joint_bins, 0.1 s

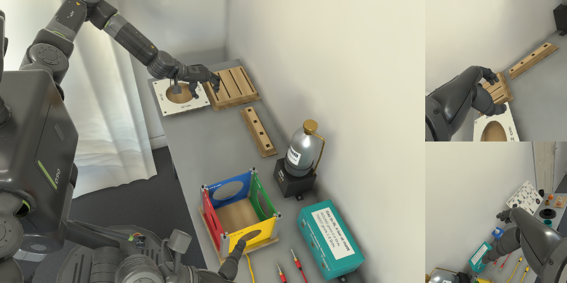R joints 52 72 -35 129 -139 67 -55, 498 -284 471, 67 57 -48, 66 -75 1, 96, tips 15 -12 123, 21 106 124, 4 106 125, -13 107 122, -28 104 102. L joints 54 86 -90 113 8 -41 91, 415 463 142, 21 10 -97, -94 -26 -23, 59, tips 15 -10 125, 24 -83 125, 6 -83 125, -10 -40 66, -22 -40 59. Torso joints 372. Base. Camera 399 -489 1130, 2 59 -80, 100 -4 0

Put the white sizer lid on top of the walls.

128 128 128 128 128 128 128 255 128 128 128 128 128 128 128 128 128 128 128 128 128 128 128 122 132 126 117 111 144 145 155 128 128 128 128 128 128 128 128 128 128 128 128 128 128 128 128 128 128 128
